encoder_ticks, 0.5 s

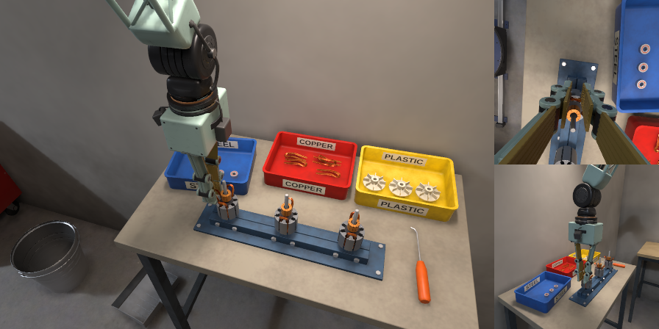R joints 17 42 109 0 29 -89, 736 -211 114, 0 0 -100, 95 -30 0, 18. Torso joints 210. Base. Camera 212 -343 701, 72 6 -69, 3 -100 -6
2238,2526,3286,2052,2379,1031,18,210,0,0,2048

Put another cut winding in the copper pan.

2238,2480,3275,2051,2437,1033,0,210,0,0,2048
